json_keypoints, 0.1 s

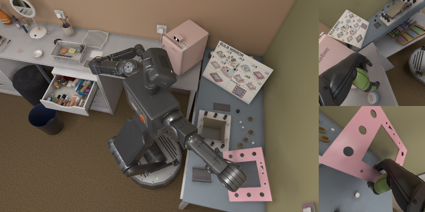R 225 -508 68, 9 -9 -99, 70 -70 13, 4, tips 14 33 122, 22 55 123, 7 50 119, -10 43 56, -22 42 51. L 253 338 138, 0 0 -100, -78 63 0, 37, tips 15 -12 124, 15 -82 125, 6 -44 74, -9 -41 66, -21 -39 60. Base. Camera -281 -530 1441, 27 41 -87, 84 -55 0
{"right": {"points": [213.7, -497.1, 187.4, 216.5, -499.5, 66.9, 233.4, -516.3, 70.0], "thumb": [14.1, 33.3, 122.4], "index": [22.5, 54.8, 123.2], "middle": [7.5, 50.0, 118.6], "ring": [-9.8, 42.7, 55.5], "little": [-21.9, 42.2, 50.9]}, "left": {"points": [253.7, 338.5, 257.8, 231.2, 356.1, 137.9, 275.1, 320.5, 137.7], "thumb": [15.0, -11.6, 124.2], "index": [14.7, -82.3, 125.0], "middle": [6.1, -43.9, 74.1], "ring": [-9.5, -40.5, 66.1], "little": [-21.1, -38.6, 59.5]}, "base": [0.0, 0.0, 0.000]}

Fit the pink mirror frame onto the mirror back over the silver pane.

{"right": {"points": [237.1, -473.1, 193.0, 239.4, -474.1, 72.7, 254.0, -487.7, 74.7], "thumb": [20.0, 64.4, 108.4], "index": [20.8, 44.8, 119.7], "middle": [4.5, 40.0, 112.6], "ring": [-9.9, 43.0, 55.3], "little": [-21.3, 41.3, 51.6]}, "left": {"points": [253.9, 338.7, 257.7, 231.2, 356.2, 137.8, 275.1, 320.6, 137.6], "thumb": [14.8, -11.6, 124.1], "middle": [6.1, -44.0, 74.1], "ring": [-9.5, -40.6, 66.2], "little": [-20.9, -38.5, 59.5]}, "base": [0.0, 0.1, 0.000]}
